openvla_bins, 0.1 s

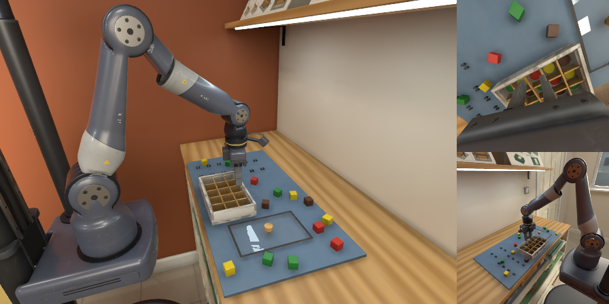R 32 88 826, 6 91 42, 5 42 -91, 31. Base. Camera 509, -5 -91 -42

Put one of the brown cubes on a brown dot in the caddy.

142 132 118 129 141 134 71 128 128 128
